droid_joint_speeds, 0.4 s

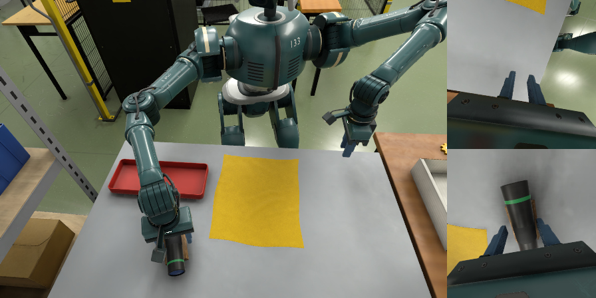R joints 89 42 -86 56 -93 92 8, 591 -374 34, 1 -1 -100, 9 -100 1, 60. L joints 130 34 -128 112 -63 68 -45, 414 151 88, 1 0 -100, -96 28 -1, 26. Torso joints 264. Base. Camera 884 -254 694, -66 5 -75, 14 99 -5

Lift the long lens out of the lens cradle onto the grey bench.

[0.00, 0.00, 0.00, 0.00, 0.00, -0.01, 0.01, 0.60, 0.00, 0.00, 0.00, 0.00, 0.00, 0.00, 0.00, 0.77, 0.000, 0.000, 0.000, 0.000]
